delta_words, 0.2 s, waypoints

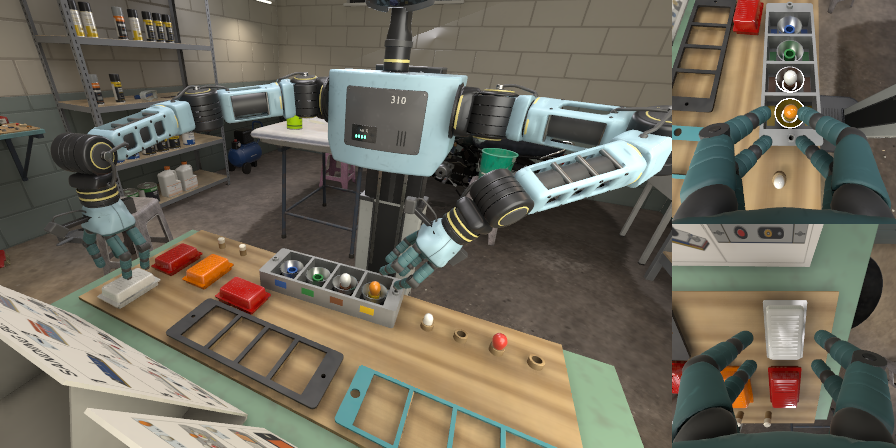R -415 380 525, 0 100 0, -91 0 42, 63, tips 19 -40 131, 19 40 131, -19 40 131, -19 -40 131. L 126 349 485, -57 79 23, 38 0 93, 26, tips 19 21 131, 19 -21 131, -19 -21 131, -19 21 131. Base. Camera 464, 2 47 89, 100 -4 0

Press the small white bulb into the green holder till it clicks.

R right 0 tipaway 0 open 1t500500500i500500500m500500500r500500500 L right 49 down 2 near 25 tipaway 0i500500500m500500500r500500500 B500500500
